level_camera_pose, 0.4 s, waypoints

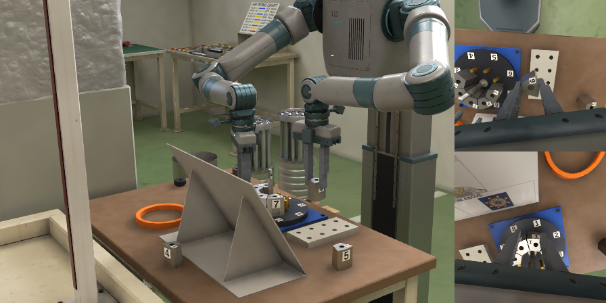R 31 613 1764, 0 100 1, -18 -1 98, 45. L 228 585 1690, 0 100 0, 70 0 -71, 37. Base. Camera 725, -1 28 96, 100 3 0
R508653691500600501482499598045 L557646673500600500570500429037 B500500500

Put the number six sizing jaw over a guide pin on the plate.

R476654705500600500482500598028 L537647692500600500582500443027
